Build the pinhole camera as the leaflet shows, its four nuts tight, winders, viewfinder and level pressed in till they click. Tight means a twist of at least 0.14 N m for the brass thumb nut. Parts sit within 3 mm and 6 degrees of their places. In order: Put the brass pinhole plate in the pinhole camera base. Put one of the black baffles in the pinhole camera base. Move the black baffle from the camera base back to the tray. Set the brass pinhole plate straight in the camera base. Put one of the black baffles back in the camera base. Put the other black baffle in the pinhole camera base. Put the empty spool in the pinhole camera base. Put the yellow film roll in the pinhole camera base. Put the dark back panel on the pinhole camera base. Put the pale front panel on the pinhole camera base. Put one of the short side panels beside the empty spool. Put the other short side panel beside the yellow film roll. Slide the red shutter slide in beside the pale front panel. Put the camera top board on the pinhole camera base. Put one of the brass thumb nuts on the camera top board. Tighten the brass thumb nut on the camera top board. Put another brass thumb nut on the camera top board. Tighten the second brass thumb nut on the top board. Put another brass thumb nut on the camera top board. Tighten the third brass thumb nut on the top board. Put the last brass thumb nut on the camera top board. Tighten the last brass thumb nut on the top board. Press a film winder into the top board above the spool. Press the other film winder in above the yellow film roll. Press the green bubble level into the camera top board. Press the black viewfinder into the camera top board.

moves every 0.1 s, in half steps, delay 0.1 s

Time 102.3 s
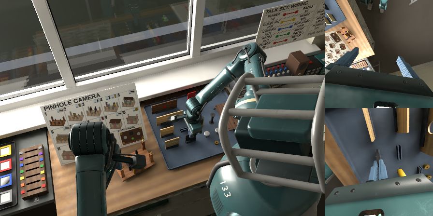C551 R531793445500600500468500595003e585690465 L466669322499600500472500404110e477648256

R459444511500522500500
R440448513500530500500
R427454514500536500500
R425462511500538500500
R426468508500538500500
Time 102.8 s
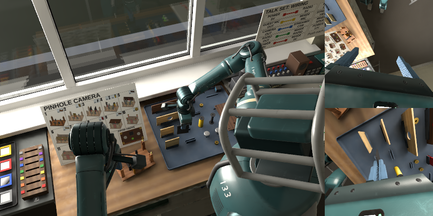C551 R519779448500600500489500599003e582688465 L466669322499600500472500404110e477648256

R430472502500538500500e441494501
R432474496500538500500e437488498
R435476493503536501500e440496495
R439480487502536499500e444502493
R441484479500538500500e443496491
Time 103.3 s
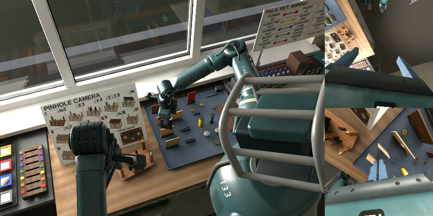C551 R501771448501600500525499597003e567687465 L466669322499600500472500404110e477648256

R443484472498538501500e444496489
R445488464500538500500
R449492458500538500500
R451494452500538500500
R453498447498536501500
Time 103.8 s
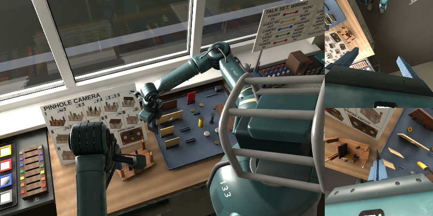C551 R486768440501600500557499582003e551687462 L466669322499600500472500404110e477648256

R455506442498538501500
R459514440500538500500
R459530442500534500500
R466546445500530500500
R479552465501520502500e464520475
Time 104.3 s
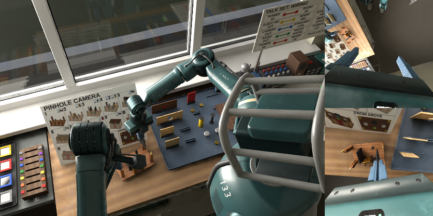C551 R474771425502600499581499559003e536690455 L466669322499600500472500404110e477648256

R491546486501508502500
R496526497
R500508500498500501500
hold
hold
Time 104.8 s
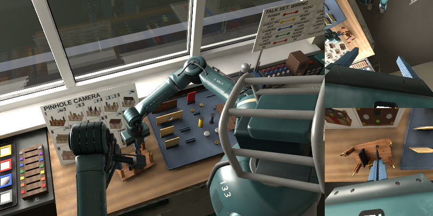C551 R471780420501600499586499551003e531694451 L466669322499600500472500404110e477648256

hold
R500504500
R501508502500502500500
R500510500
R500510500
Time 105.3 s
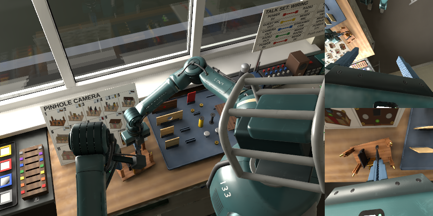C551 R471781420501600499587500550003e531694451 L466669322499600500472500404110e477648256

R500510500
R500510500
R500510500
R500508500
R500504500
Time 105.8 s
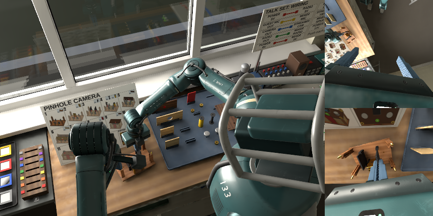C551 R471784420501600499587500550003e530696451 L466669322499600500472500404110e477648256

R500502500
hold
hold
R500512500
R500524500
R500532500
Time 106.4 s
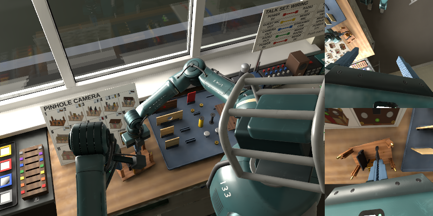C551 R471785420501600499587500550003e530696450 L466669322499600500472500404110e477648256

R500532500
R500524500
R500516500500500500514
R500510500500500500507
hold
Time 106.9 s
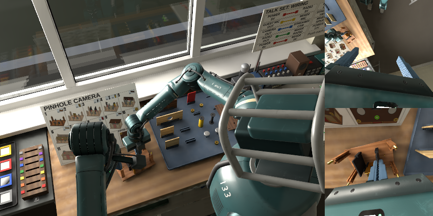C551 R471792420501600499587500550008e529700448 L466669322499600500472500404110e477648256

hold
hold
hold
hold
R500480500
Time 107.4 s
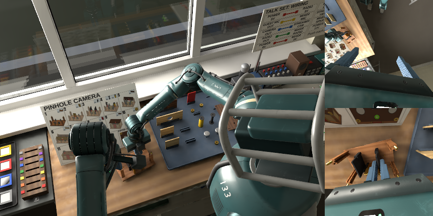C551 R471793420501600499587500550010e529700448 L466669322499600500472500404110e477648256

R505462502500498500500
R526462517501494502500
R553478533500490500532
R575488547500486500500
R589492553500484500500
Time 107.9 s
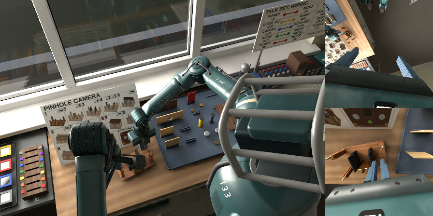C551 R481785426500600499583500556020e539695456 L466669322499600500472500404110e477648256

R592494556500482500500e588476541
R590496555500482500500
R592496554499482498500
R592498554501484497500
R590498555502484499500
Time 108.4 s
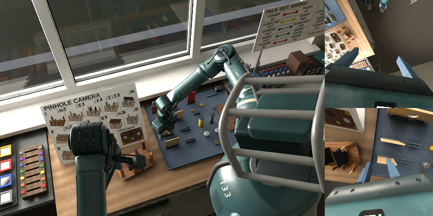C551 R503784439501600499574500568042e560691464 L466669322499600500472500404110e477648256

R591498557500482500500
R592498556500482500500
R592500556500482500500
R590502555502484499500
R592502556502484499500
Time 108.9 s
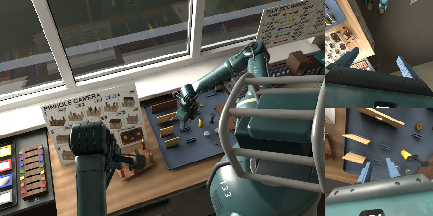C551 R528783454500600500562500579042e587688464 L466669322499600500472500404110e477648256

R592502556500482500500
R590502555500482500500
R590504555502482499500e569490472
R584506551500484500500e560492472
R565508540500488500500e541494479
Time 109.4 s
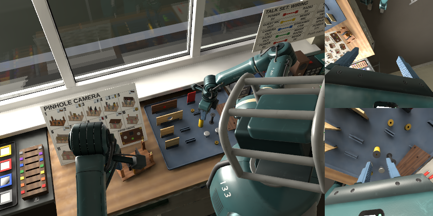C551 R552784468500600500549500587042e609684458 L466669322499600500472500404110e477649256

R543508526500492500500e519496489
R522506514e511500495
Re504502498
hold
hold
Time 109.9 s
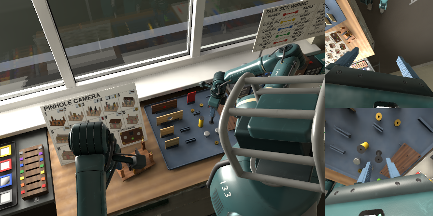C551 R560785473500600500544501590042e615683454 L466669322499600500472500404110e477648256

R499512498
R499522498
R500528500
R498526501
R500526500
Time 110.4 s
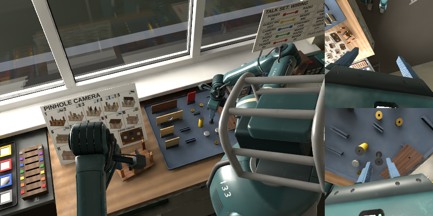C551 R560790473500600500544500590042e612684456 L466669322499600500472500404110e477648256

R500522500
R500514500
R500504500
hold
R500500500500498500460
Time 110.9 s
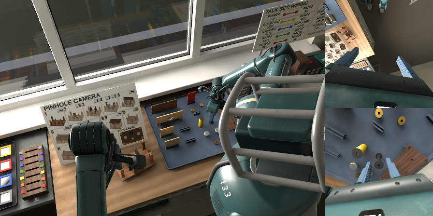C551 R560794473500600500544500590042e609684458 L466669322499600500472500404110e477648256

R500500500500498500460
R500500500500500500461
hold
hold
hold
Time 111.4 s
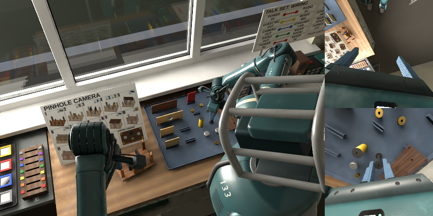C551 R560794473500600500544500590023e609684458 L466669322499600500472500404110e477648256

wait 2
R497474499
R495448498
R482424489500496500500
R465412477500490500500e529496482
R444414465500484500500e510504493
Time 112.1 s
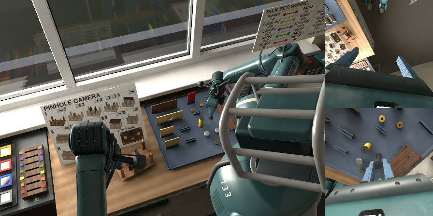C551 R557781471499600500542500591023e614683455 L466669322499600500472500404110e477648256

R429426456499480498500
R415440449499478498500
R408454446500478500500
R407464442500476500500
R407470442498474501500
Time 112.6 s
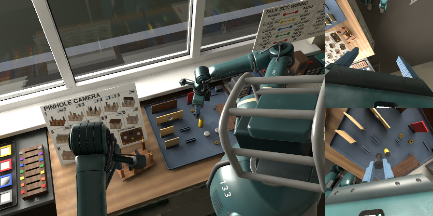C551 R536764459500600500524500597023e608684458 L466669322499600500472500404110e477648256

R404476441498474501500
R401482440498474501500
R401488440500474500500
R400492438501474502500
R401494440501474502500e385500501
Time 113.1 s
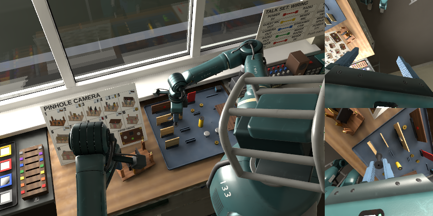C551 R510759443500600499500501600023e582686465 L466669322499600500472500404110e477648256

R401498440498474501500
R401502440498474501500
R403506439501474502500
R401510440501474502500
R404514441500474500500
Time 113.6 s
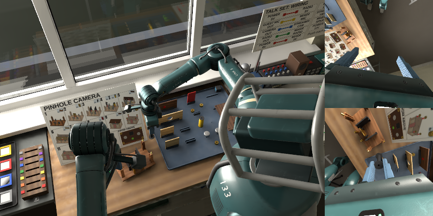C551 R483760428500600499475501597023e551687462 L466669322499600500472500404110e477648256

R404520441498474501500
R405526443499476503500
R411536447501476502500
R421546453501478502500
R445550468501486502500
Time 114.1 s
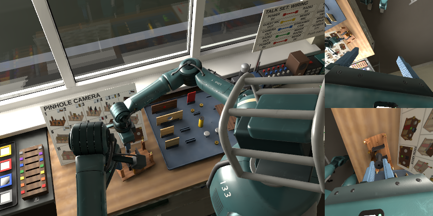C551 R458767412501600498454502589023e525692447 L466669322499600500472500404110e477648256

R474546488501494502500
R493530499
hold
hold
hold
R500516500
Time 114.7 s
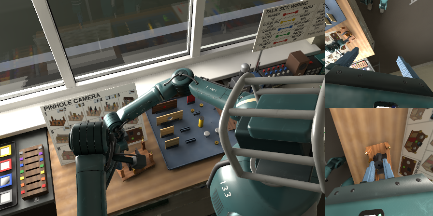C551 R453775409500600498450501586023e518698439 L466669322499600500472500404110e477648256

R500534500
R502546499
R500546500
R500544500
R500536500
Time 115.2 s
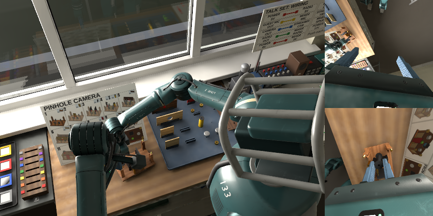C551 R453784409500600498450502587023e517702437 L466669322499600500472500404110e477648256

R500520500
R500506500
hold
hold
R500502500
R501506502
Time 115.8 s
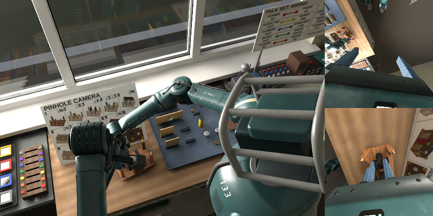C551 R453789409500600498450501587023e517705436 L466669322499600500472500404110e477648256

R501510502
R500512500
R499510498
R500510500502500499500
R500508500
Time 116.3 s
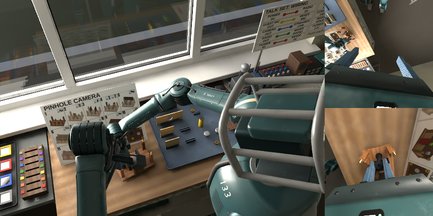C551 R453791409500600498450501587023e517706435 L466669322499600500472500404110e477648256

hold
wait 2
R500502500
R500504500500500500514
R500504500500498500506
hold
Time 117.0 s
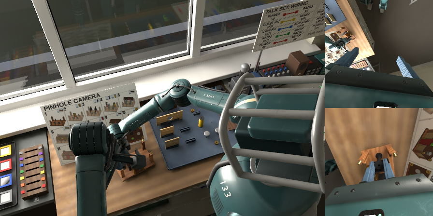C551 R453792409501600499450501587029e516707434 L466669322499600500472500404110e477648256

hold
hold
hold
R503478501
R506458504500502500513e505470520
R526452519500500500500
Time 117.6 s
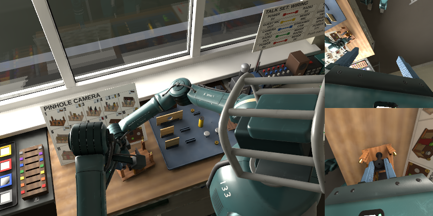C551 R453790410501600499449501586030e517706435 L466669322499600500472500404110e477648256

R555460536
R577472550
R589480558
R595486562499498498500
R596488563
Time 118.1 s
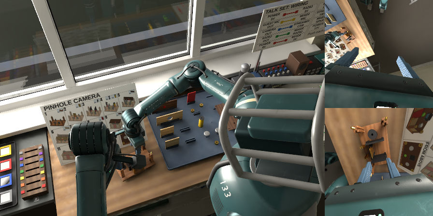C551 R471781421500600499449501586042e530698450 L466669322499600500472500404110e477648256

R596492563500498500500
R595496562500498500500
R595498562499496498500
R595500562
R595502562
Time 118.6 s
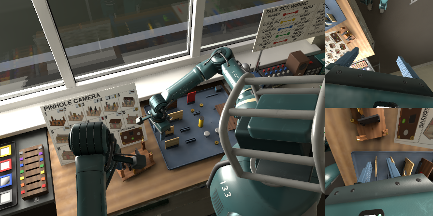C551 R497779437500600499447501585042e557693463 L466669322499600500472500404110e477648256

R595502562502498499500
R593504562
R596506563500498500500
R596508563
R594510560500498500500
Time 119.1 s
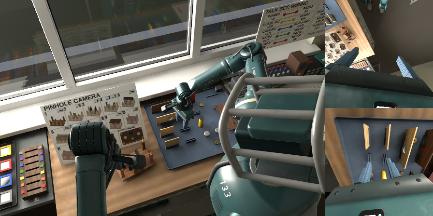C551 R523780454500600500445500584042e584689465 L466669322499600500472500404110e477648256

R592514559
R586516557502498499500
R568520546
R545520530
R522514514e510502498
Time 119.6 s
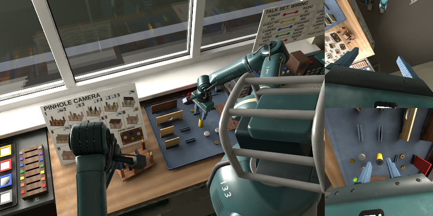C551 R544784467500600500444500583042e602684460 L466669322499600500472500404110e477648256

Re506504499
hold
hold
R500512500
R500524500
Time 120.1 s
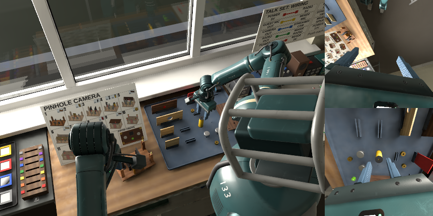C551 R546786468500600500444500583042e603684460 L466669322499600500472500404110e477649256

R498530501
R500528500
R500526500
R500522500
R500514500
